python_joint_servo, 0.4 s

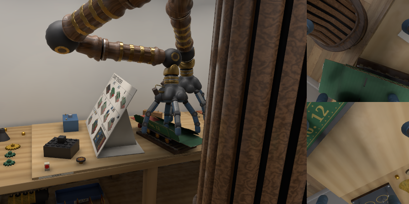R joints -76 93 125 95 -97 -47 41, 589 78 129, 10 -14 -98, 57 -81 18, 195, tips 0 -115 176, 107 0 179, 0 107 179, -107 0 179. L joints 60 67 -118 128 71 -87 -11, 370 186 117, -29 -3 -96, -9 100 0, 195, tips 0 107 179, 108 0 179, 0 -107 179, -107 -1 178. Torso joints 490. Base. Camera -605 331 479, 97 -7 -25, -6 -100 5
right.servo_j([-1.321, 1.619, 2.179, 1.664, -1.699, -0.819, 0.714])
right.gripper.move(0.195)
right.move_thumb(0.000, -0.115, 0.176)
right.move_index(0.107, 0.000, 0.179)
right.move_middle(0.000, 0.107, 0.179)
right.move_ring(-0.107, 0.000, 0.179)
left.servo_j([1.055, 1.173, -2.063, 2.230, 1.247, -1.521, -0.198])
left.gripper.move(0.195)
left.move_thumb(0.000, 0.107, 0.179)
left.move_index(0.108, 0.000, 0.179)
left.move_middle(0.000, -0.107, 0.179)
left.move_ring(-0.107, -0.001, 0.178)
torso.move(0.490)
base.move(0.000, 0.000, 0.000)

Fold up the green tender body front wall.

right.servo_j([-1.305, 1.635, 2.158, 1.683, -1.700, -0.837, 0.679])
right.move_thumb(0.000, -0.114, 0.176)
left.servo_j([1.051, 1.168, -2.064, 2.211, 1.263, -1.521, -0.211])
left.move_index(0.107, 0.000, 0.178)
left.move_ring(-0.108, 0.000, 0.178)
torso.move(0.493)
base.move(0.000, 0.000, -0.001)
